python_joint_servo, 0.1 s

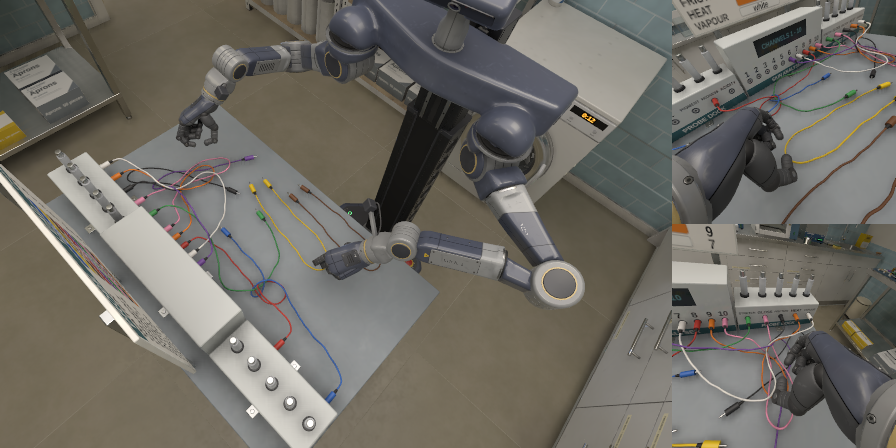R joints 98 56 -74 113 55 -72 47, 445 -398 130, 24 35 -91, 82 -57 0, 10, tips 17 29 106, 17 65 108, 7 43 74, -10 40 66, -21 39 60. L joints 57 81 -110 119 53 -37 66, 404 60 68, -14 -40 -91, -94 34 0, 14, tips 17 -27 106, 18 -67 108, 7 -44 74, -10 -40 66, -21 -39 60. Torso joints 577. Base. Camera 745 274 982, -40 -26 -88, -68 73 10
right.servo_j([1.711, 0.980, -1.296, 1.975, 0.961, -1.260, 0.820])
right.gripper.move(0.010)
right.move_thumb(0.017, 0.029, 0.106)
right.move_index(0.017, 0.065, 0.108)
right.move_middle(0.007, 0.043, 0.074)
right.move_ring(-0.010, 0.040, 0.066)
right.move_little(-0.021, 0.039, 0.060)
left.servo_j([0.996, 1.419, -1.916, 2.085, 0.918, -0.642, 1.155])
left.gripper.move(0.014)
left.move_thumb(0.017, -0.027, 0.106)
left.move_index(0.018, -0.067, 0.108)
left.move_middle(0.007, -0.044, 0.074)
left.move_ring(-0.010, -0.040, 0.066)
left.move_little(-0.021, -0.039, 0.060)
torso.move(0.577)
base.move(0.000, 0.000, 0.000)

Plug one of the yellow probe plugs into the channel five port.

right.servo_j([1.712, 0.980, -1.296, 1.971, 0.963, -1.258, 0.816])
right.move_thumb(0.017, 0.029, 0.107)
right.move_index(0.017, 0.064, 0.108)
right.move_middle(0.006, 0.043, 0.073)
left.servo_j([0.992, 1.417, -1.914, 2.085, 0.915, -0.646, 1.159])
left.move_thumb(0.017, -0.026, 0.106)
left.move_little(-0.022, -0.039, 0.060)
base.move(0.000, -0.003, 0.000)
